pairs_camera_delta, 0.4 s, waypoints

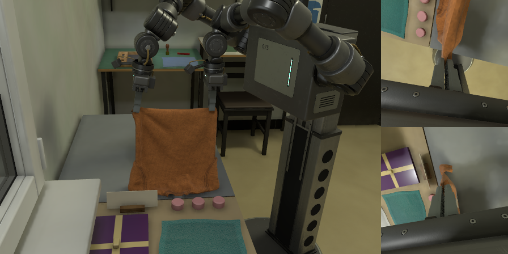R -177 -62 1181, -19 92 35, -12 -38 92, 3. L 71 -69 1209, -3 92 38, -12 -38 92, 4. Base. Camera 770, 3 -90 -43

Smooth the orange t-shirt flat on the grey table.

R: position x=+2 y=-13 z=-17 rotation rx=+0.0 ry=+0.0 rz=-0.5 grip=-3 | L: position x=+2 y=-13 z=-17 grip=+2 | base forward=+0 left=+0 turn_left=+0.0
